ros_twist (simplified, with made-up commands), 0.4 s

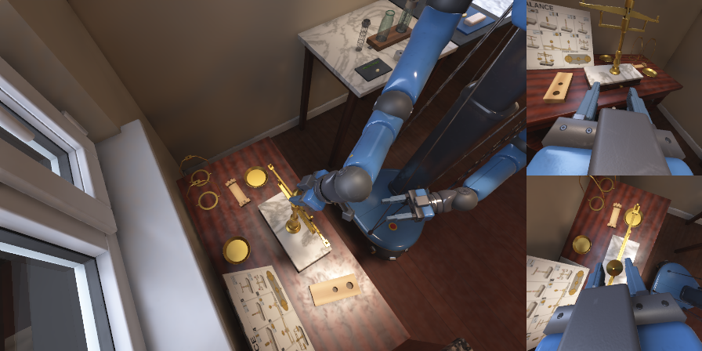R 707 -5 367, 24 -48 -85, -86 -51 5, 38. L 438 137 208, 88 -42 -21, -43 -90 0, 50. Base. Camera 909 241 1054, -18 -45 -88, -87 48 -6

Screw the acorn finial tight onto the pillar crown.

right_twist: {linear: {x: 0.001, y: -0.002, z: -0.006}, angular: {x: 0.12, y: 0.71, z: 1.17}}
right_gripper: {position: 0.038}
left_twist: {linear: {x: 0.000, y: 0.000, z: 0.000}, angular: {x: 0.00, y: 0.00, z: 0.00}}
left_gripper: {position: 0.050}
cmd_vel: {linear: {x: 0.000, y: 0.000}, angular: {z: 0.000}}
